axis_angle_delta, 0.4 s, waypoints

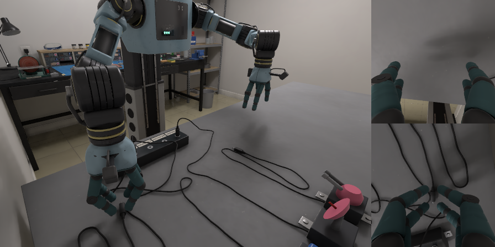R 466 -544 46, 7 -4 -100, -51 -86 -1, 14, tips 19 -15 131, 19 15 131, -19 15 131, -19 -15 131. L 498 60 97, 0 0 -100, 0 -100 0, 112, tips 19 66 131, 19 -66 131, -19 -66 131, -19 66 131. Base. Camera 742 -681 349, -57 70 -43, 77 63 1

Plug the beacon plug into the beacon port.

right position: 1.1 -0.5 -3.4; rotation: 0.47 0.87 -0.16 4.7; gripper: 1.4; thumb: 0.0 0.0 0.0; index: 0.0 0.0 0.0; middle: 0.0 0.0 0.0; ring: 0.0 0.0 0.0
left position: 0.0 0.1 0.0; rotation: -0.99 0.01 0.15 0.1
base: 0.0 0.0 0.0
